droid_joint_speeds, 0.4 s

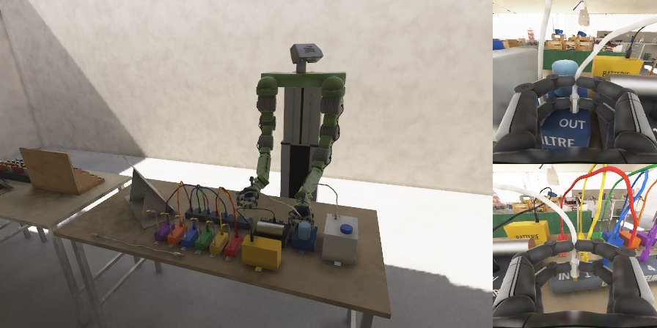R joints -10 -26 70 25 36 27 44, 666 -159 110, 99 -9 -5, -9 -100 0, 0, tips 18 -8 129, 18 7 130, -18 11 129, -18 -12 129. L joints -12 -1 36 35 36 31 42, 716 140 85, 99 11 0, 11 -99 0, 0, tips 18 8 130, 18 -7 131, -18 -12 129, -18 12 129. Torso joints 723. Base. Camera 1811 294 827, -87 -32 -38, -34 94 -3

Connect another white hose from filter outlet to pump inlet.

[0.00, -0.01, 0.01, 0.00, 0.00, 0.00, 0.00, 1.00, 0.000, 0.000, 0.000, 0.000, 0.000, 0.000, 0.000, 0.000, 0.000, 0.000, 0.000, 0.000, 0.00, -0.06, 0.07, 0.02, 0.06, -0.03, -0.05, 1.00, -0.001, 0.055, 0.034, 0.000, -0.078, 0.051, 0.000, -0.065, 0.048, 0.000, 0.062, 0.045, 0.000, 0.000, 0.000, 0.000]
